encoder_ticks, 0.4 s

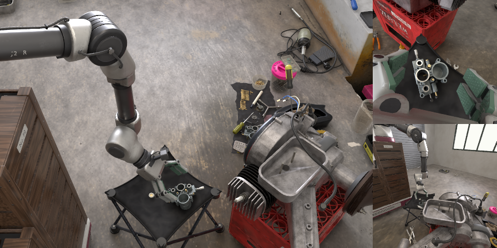R joints 55 103 78 51 -47 3, 393 -590 368, -21 -70 -69, -95 32 -3, 98. Camera -320 -636 1564, 63 1 -77, 0 -100 -1
2674,3222,2933,2632,1509,2084,98

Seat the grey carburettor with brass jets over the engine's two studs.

2705,3260,2849,2630,1539,2034,98
